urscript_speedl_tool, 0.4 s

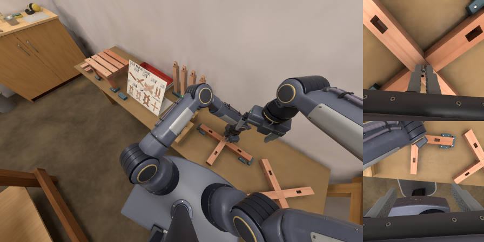R 276 431 202, 0 100 0, 87 0 -49, 100. L 315 787 321, 0 100 0, 10 0 -99, 8. Base. Camera 856, 0 86 51, 100 0 0

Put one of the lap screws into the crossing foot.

speedl(in_tool([0.000, 0.000, 0.000, 0.00, 0.00, 0.00]), a=5) # right
rq_move(23) # right
speedl(in_tool([-0.001, 0.000, 0.013, 0.00, -0.01, 0.00]), a=5) # left
rq_move(204) # left
set_base([0.000, 0.000, 0.000])
